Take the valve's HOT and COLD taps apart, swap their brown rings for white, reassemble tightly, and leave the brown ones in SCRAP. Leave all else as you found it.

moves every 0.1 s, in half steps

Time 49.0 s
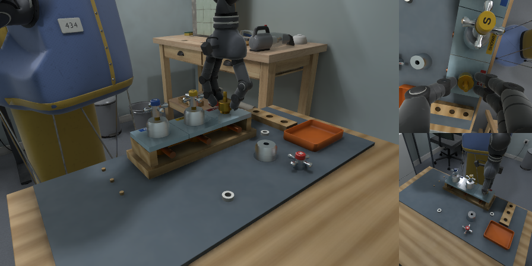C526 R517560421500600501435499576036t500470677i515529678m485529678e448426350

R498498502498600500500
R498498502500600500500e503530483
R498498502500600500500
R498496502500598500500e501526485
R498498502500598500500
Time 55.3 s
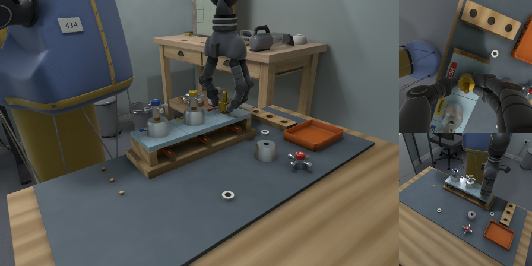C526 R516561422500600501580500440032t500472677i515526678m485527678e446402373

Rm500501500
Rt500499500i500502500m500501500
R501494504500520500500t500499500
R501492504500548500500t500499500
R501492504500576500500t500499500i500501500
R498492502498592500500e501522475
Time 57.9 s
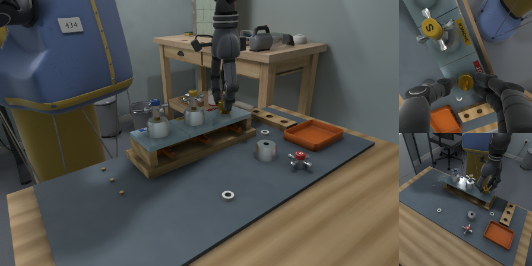C526 R517560421500600500494500600037t500470677i515529678m485529678e448431347

R498498502500600500500
R497496503500600500500e501524487
R497498505500600500500
R499500504500598502500e504526489
R499502504500598502500
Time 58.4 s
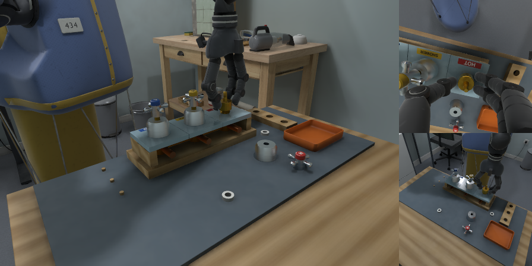C526 R516560421500600501574499567037t500470677i515529678m485529678e449437344

R498502502498600500500
R498504502498594500500e506526489
R499504504500582500500
R499502504500558500500t500505500i500495500m500496500
R499502504500530500500
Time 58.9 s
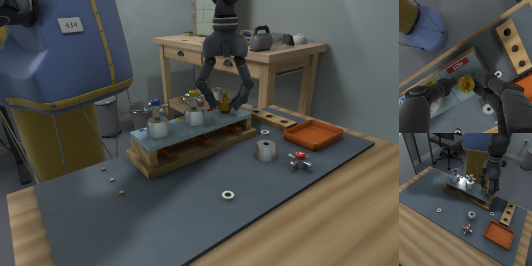C526 R516561421500600501600500497036t500471677i515528678m485528678e450443342

Rt500505500i500495500m500496500
Rt500501500i500495500m500496500
Ri500495500m500496500
Rt500502499i500499500m500500501
Rt500511496i500494497m500494498
Rt500520492i500487495m500488495
Rt500522491i500485494m500485494
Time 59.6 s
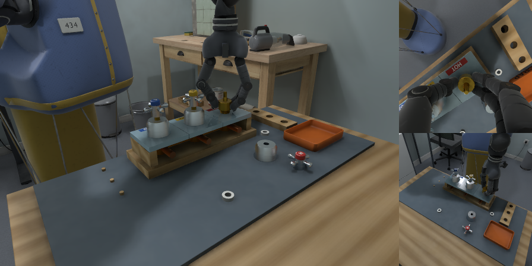C526 R516561422500600501600500493026t500475676i515523678m485524678e450444341

Rt500517494i500488496m500488496
R500496502500484500500
R500496502500458500500e497488505
R500496502500432500500
R500496502500414498500t500519493i500487496m500487496
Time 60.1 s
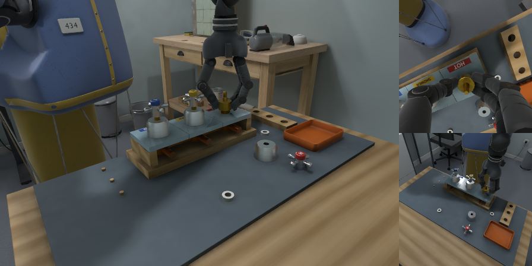C526 R516561422500600501598500520025t500475676i515522677m485523677e450442342

R500496500500404500500t500522492i500485495m500485495e495480505
R500496502500400500500t500524490i500484494m500484494
R502496502500400500500t500523491m500483494e498476511
R502496502500400500500
R503496503500400498500e497476513
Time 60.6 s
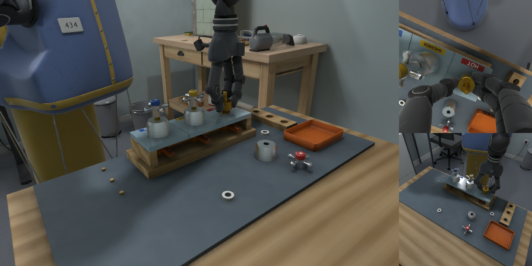C526 R516561421500600501547500588024t500476676i515522677m485523677e449436345

R503496503500398498500
R503496503500398500500
R503496503500400500500e499478513
R501496506500400500500
R501496506500400500500e499476515
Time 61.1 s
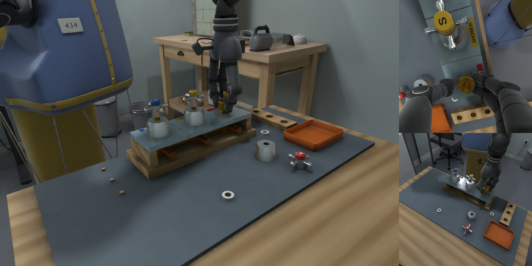C526 R517561421500600500460500592024t500476676i515522677m485523677e449429349

R501496506500400500500
R501496506500400500500e497476515
R501496506502398500500
R499494506500396500500e497474517
R499496506500396500500
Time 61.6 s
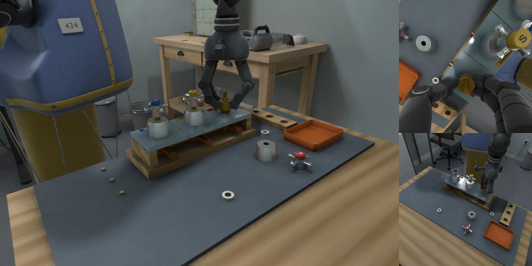C526 R517561421500600500403500526024t500476676i515522677m485523677e448423353

R500496508500394500500e498474521
R497494507500394500500e496474521
R497496507500394500500
R497496505500396500500e498474521
R497498505500396500500
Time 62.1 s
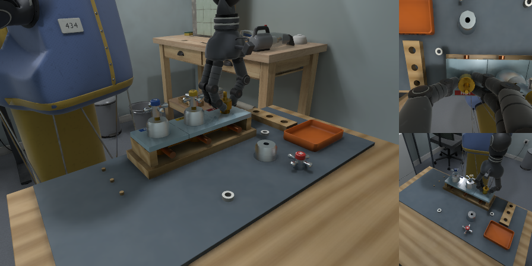C526 R517561422500600500423500437024t500476676i515522677m485523677e448416359

R497496505500398500500e499474523
R497498505500408502500
R497496503500424502500
R497494503500454500500
R497488503
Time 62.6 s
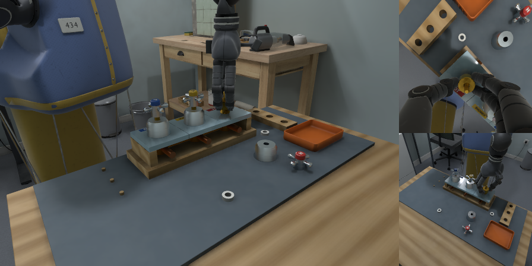C526 R517561422500600500484500401024t500476676i515522677m485523677e447410364

hold
R500494502
hold
hold
R498476502e488488503
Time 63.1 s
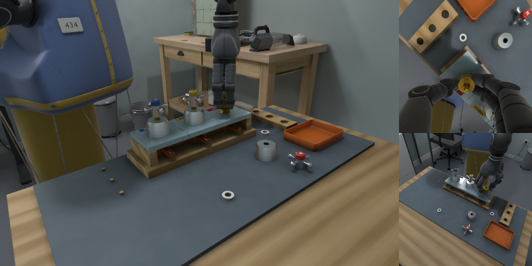C526 R517560422500600500485500401024t500476676i515522677m485523677e447409364

R498456502e478476505
R498442502e472470504
R500444500e474474502
R502456489e477482497
R506472472e479492488
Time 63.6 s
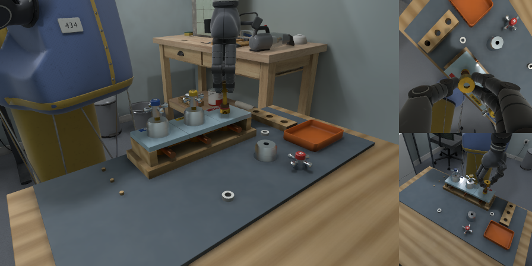C526 R517548421500600500485500401024t500476676i515522677m485523677e440402365

R509494445e483512471
R512514422e487544439
R513532409e492562426
R513544409e495578421
R513552415e499578431
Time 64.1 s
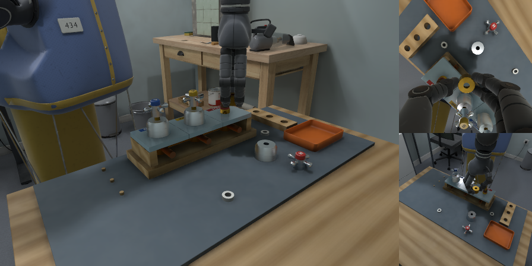C526 R520553401500600501485501401024t500476676i515522677m485523677e436413351

R510560424e501588430
R508568433e506582443
R506578443e511588448
R505582466e515592454
R503580483
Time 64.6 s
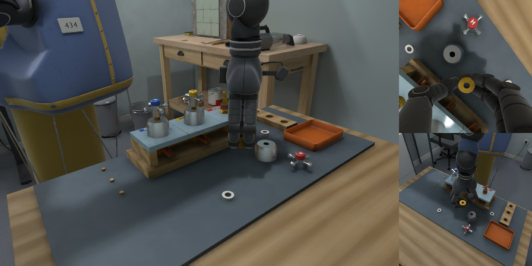C526 R523572384500600501485501401024t500476676i515522677m485523677e438435336

R501562496
R500536502
R499514506
R499502504
Rt500522491m500482493
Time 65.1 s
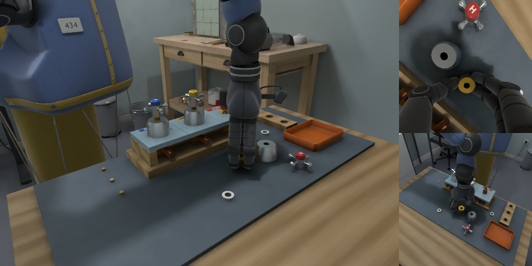C526 R523581383500600500485500401024t500477676i515522677m485524677e441442334

hold
Rt500517494i500488496m500486495
Rt500506498i500496499m500495499
Rt500499500i500501500m500501500
Rt500498500i500502500m500502500
Rt500497500i500503500m500503500
Rt500496500i500504500m500504500
Rt500495500i500504500m500504500
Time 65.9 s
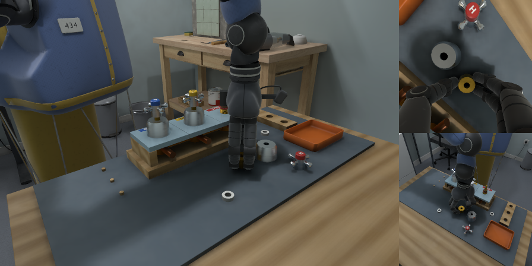C526 R523581383500600500485500401030t500473675i515525677m485526677e441442334

Ri500504500m500505500
Rt500496501
Ri500504501m500504501
Rt500497501
hold
Rt500497501
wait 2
R498478502t500491501i500508501m500507501
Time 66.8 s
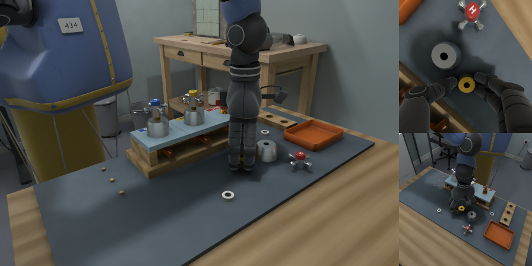C526 R523581383500600500485500401037t500470676i515529678m485530678e441442334

R497454503500502500500t500489501i500510501m500509501
R489426504500520500500t500494500i500506500m500504500
R477412509500542500500t500499500i500501500
R465414510500566502500t500502500m500498500e454486477
R457426511500584502500t500502500e454492475
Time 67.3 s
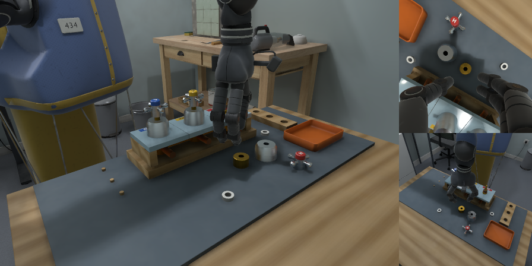C526 R518562384501600501451501413050t500463677i515535678m485536678e432435332

R452440512500592502500i500499500
R452448512500592502500
R452454512500594502500
R452460512500594502500e463498481
R452464514498592502500e466496485
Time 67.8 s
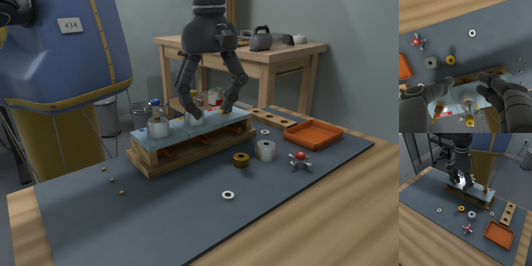C526 R505550386501600501402501478049t500464677i515535678m485535678e420433326

R452466514498592502500e466500483
R452470514500594502500e466502485
R452472512500594502500e464502483
R452474512500594502500e466504483
R452476512500594502500e466504485
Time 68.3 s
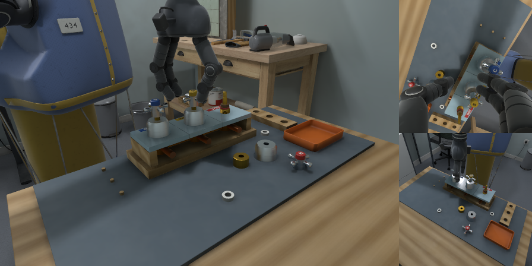C526 R492543389501600501419500559049t500464677i515535678m485535678e411433322

R452478512500592502500e466504485
R452484512500592502500e465496491
R453486512500592502500e464488493
R454490514500590500500e468494495
R458504513500582500500e469482500
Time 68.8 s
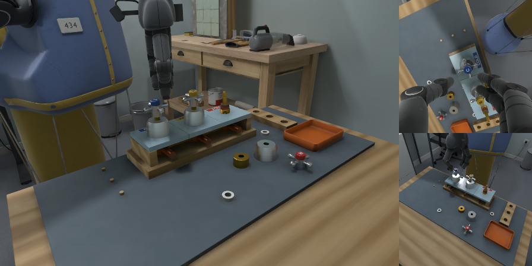C526 R480540391501600500488500599049t500464677i515535678m485535678e402430320

R463518510500572502500e476484501
R477514507500546502500
R489506504
hold
R501498504500500500500
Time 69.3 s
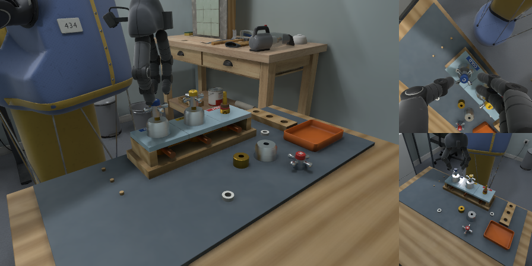C526 R476543392500600500515499599049t500464677i515535678m485535678e400428320

hold
hold
R497502505
R497510505
R497522505
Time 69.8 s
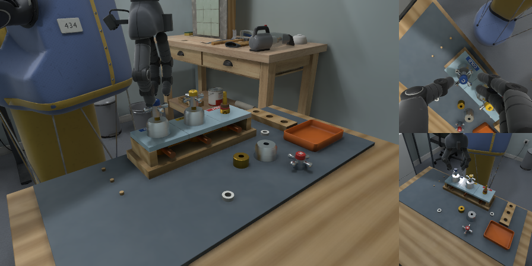C526 R476545392500600500515500599049t500464677i515535678m485535678e400429320

R499532504
R499532504
R499522504
R498510502
hold
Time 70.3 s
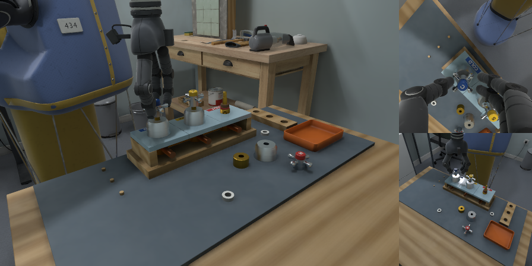C526 R476551393500600500515499599049t500464677i515535678m485535678e403433319

hold
Rt500504500i500496500m500496500
Rt500505500i500495500m500495500
Rt500505500i500495500m500495500
Rt500505500i500495500m500495500
Rt500505500i500495500m500495500
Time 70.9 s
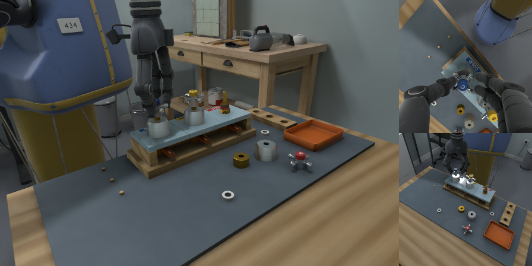C526 R476551392500600501515499599038t500469677i515530678m485530678e403433319

Rt500505500i500495500m500495500
Rt500505500i500495500m500495500
Rt500502499i500499499m500498499
Rt500505498i500496498m500496498
Rt500509497i500493498m500493498
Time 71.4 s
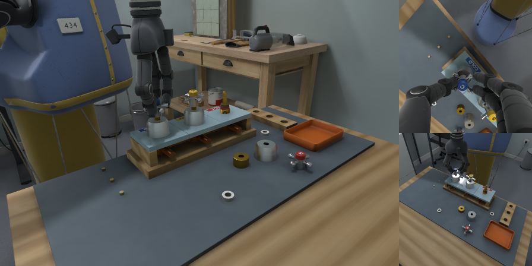C526 R476551392500600500515499599032t500472677i515527678m485526678e403433319

Rt500510497m500493498
Rt500510497i500493498
Ri500493498m500493498
hold
hold
R501476504e488486503
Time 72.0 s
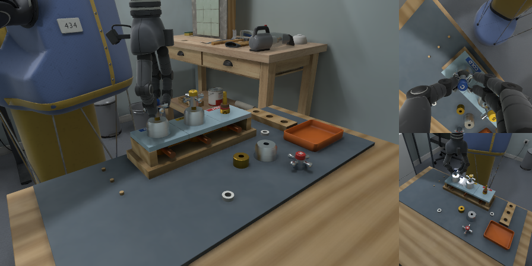C526 R476551392500600501515499599031t500473676i515526678m485526678e403433319

R504458499
R516462480
R530484459
R548512437e497522488
R557534422e508530488
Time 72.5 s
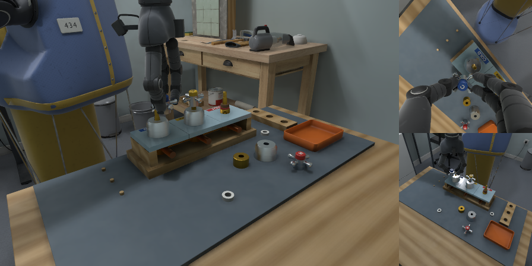C526 R484547382500600501515499599031t500473676i515526678m485526678e400432319

R558550420e515538486
R554560427e519542486
R550570436498498498500
R541580444
R528590461
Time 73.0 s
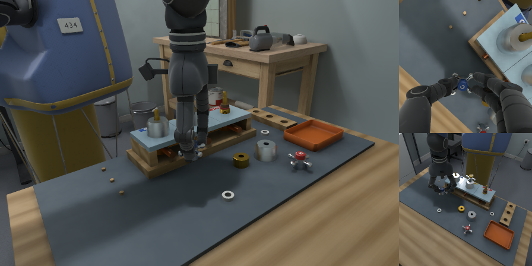C526 R497566364499600501515499599031t500473676i515526678m485526678e406442316

R516592480e526554488
R507572494e519540492
R500546502e511528494
R499520504
hold
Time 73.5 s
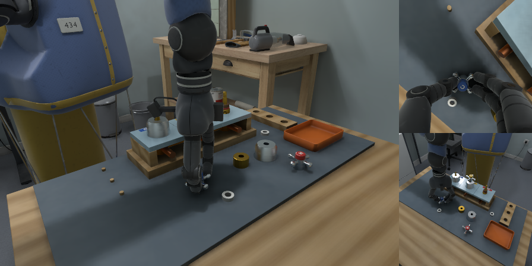C526 R498580363500600500514500599031t500473676i515526678m485526678e411451314

hold
Rt500507498i500494499m500495499
Rt500502500i500498500m500498500
Rt500499500i500501500m500501500
Rt500498500i500502500m500502500
Rt500497500i500504500m500504500
Rt500496500i500504500m500505500
Rt500495500i500505500
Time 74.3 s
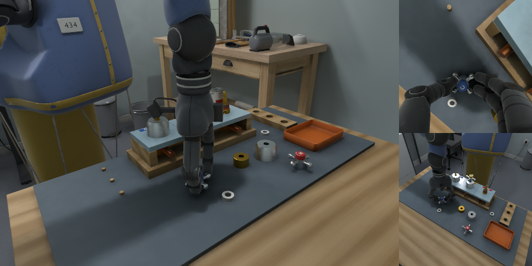C526 R498580363500600500514500599038t500469677i515530678m485530678e411451314

Ri500503500m500503500
hold
hold
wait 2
R498478502t500492500i500509500m500509500
R498456502t500488500i500512500m500512500
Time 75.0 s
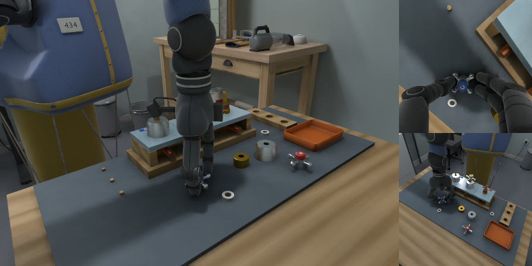C526 R498579363500600500514500599047t500464677i515534678m485534678e411451314

R499440504
R497434507t500494500
R489424517e479460509
R480416529e476452511
R469418546e476456511
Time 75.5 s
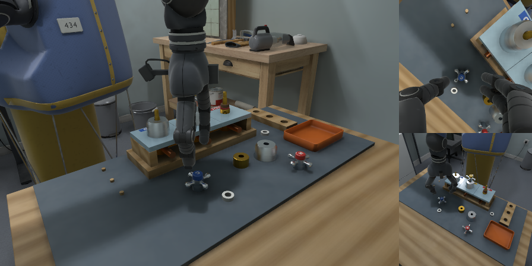C526 R496561365501600500514500599068t500454677i515544678m485544678e405441316

R459428558e475464509
R451442568500502502500e479470509
R447452575e483474508
R443466578e487480507
R445480577e493486506
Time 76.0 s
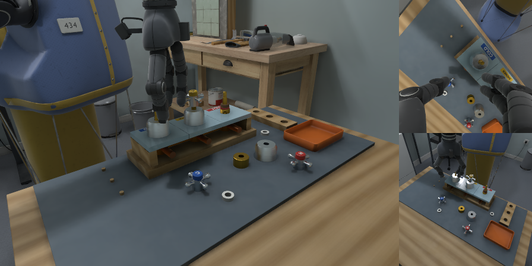C526 R483547382501600500515500599068t500454677i515544678m485544678e400432319

R454498563
R469510546
R483512524
hold
R499498504
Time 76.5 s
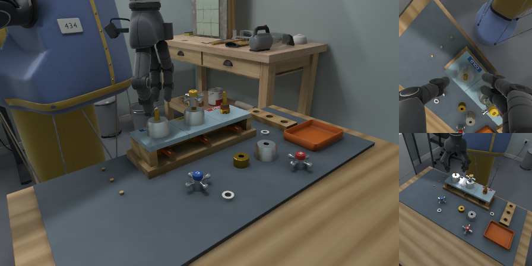C526 R476548391500600500515500599068t500454677i515544678m485544678e401431319

hold
hold
hold
R501508504
R501522504
R498542502
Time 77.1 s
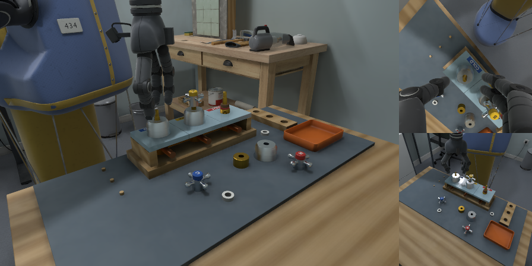C526 R476551392500600500515500599068t500454677i515544678m485544678e402433319

R498556502e515534486
R498556502e516532488
R499542504
R499522504
hold
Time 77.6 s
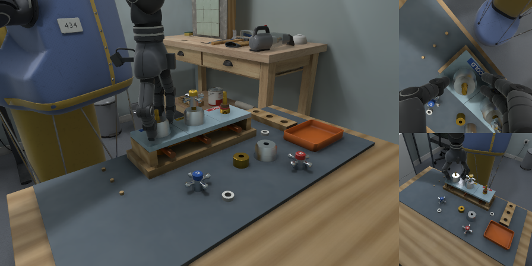C526 R476562392500600500515500599068t500454677i515544678m485544678e407439317

hold
Rt500504500i500496500m500496500
Rt500505500i500495500m500495500
Rt500505500i500495500m500495500
Rt500505500i500495500m500495500
Rt500505500i500495500m500495500
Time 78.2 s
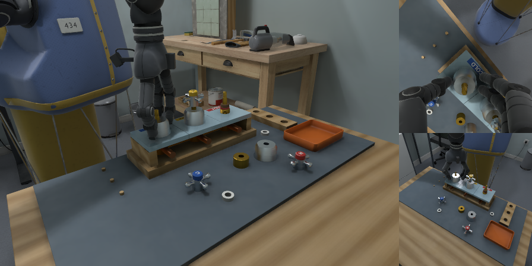C526 R476562392500600500515500599058t500459677i515539678m485539678e407439317

Rt500505500i500495500m500495500
Rt500505500i500495500m500495500
Rt500499500i500495500m500495500
Rt500499500i500495500m500495500
Ri500495500m500495500
Ri500500499m500495500
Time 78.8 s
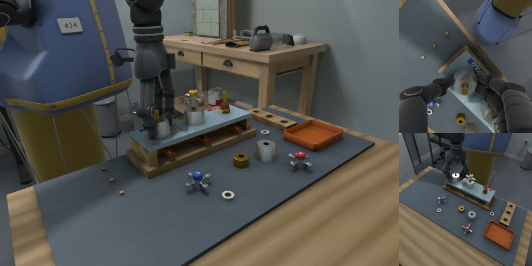C526 R476562392500600500515500599048t500460677i515531678m485531678e407439317

Rt500504499i500498499m500498499
Rt500511497i500494498m500495498
Rt500517496i500489498m500491497
Rt500517496i500488497m500488497
Ri500487497
hold
Rm500488497
hold
R498494502
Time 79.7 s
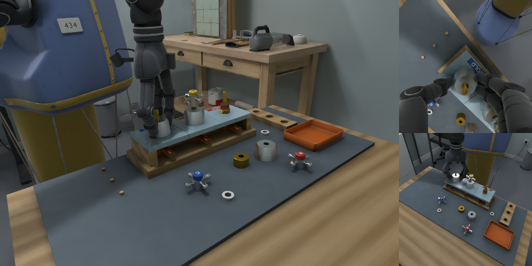C526 R476562392500600501515500599045t500463676i515530678m485530678e407439317

R498476502
R500456502
R500444502
R500440502e475470505
R500442502e475470507
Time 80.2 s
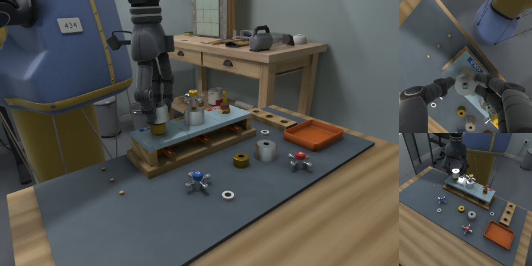C526 R476552391500600501515499599045t500463676i515530678m485530678e403434318

R499448496e472476504
R496464474e461482498
R493480446e444474498
R489502422e436492487
R487516409e438520477
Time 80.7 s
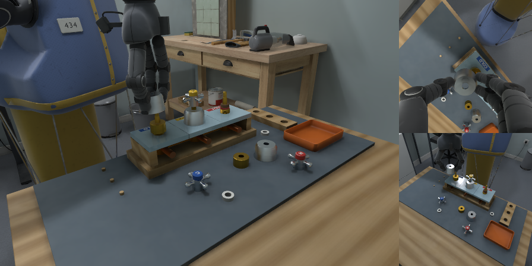C526 R475545381500600501515499599045t500463676i515530678m485530678e391427318

R488530404e444540469
R488538406e451544470
R489548412e459546472
R489558421e467562468
R492570432e477570468
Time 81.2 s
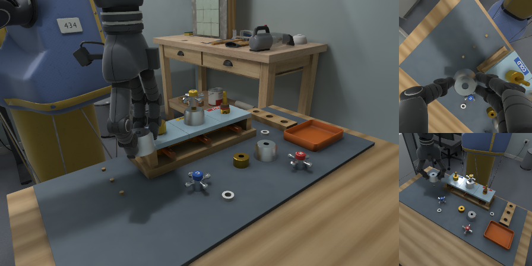C526 R473557357500600501515499599045t500463676i515530678m485530678e380439311

R493582446e488566474
R495588466e500556480
R497584486e511548485
R498562498e512536489
R498538502e507526492
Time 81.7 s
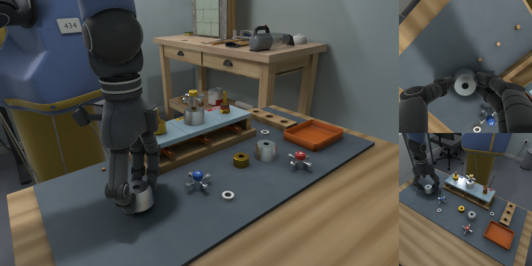C526 R472578348499600501515499599045t500463676i515530678m485530678e381452306

R498516502
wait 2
Rt500512498i500491498m500491498
Rt500504499i500497499m500497499
Rt500499500i500501500m500501500
R499500504t500498500i500502500m500502500
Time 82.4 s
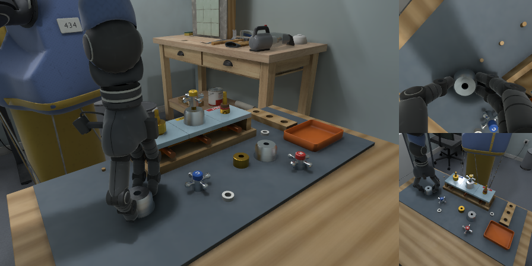C526 R472580348500600500515500599047t500462676i515531678m485531678e381453306

Rt500497500i500503500m500503500
Rt500496500i500504500m500504500
Rt500492500i500511500m500511500
Rt500495500
Rt500498500i500507500m500507500
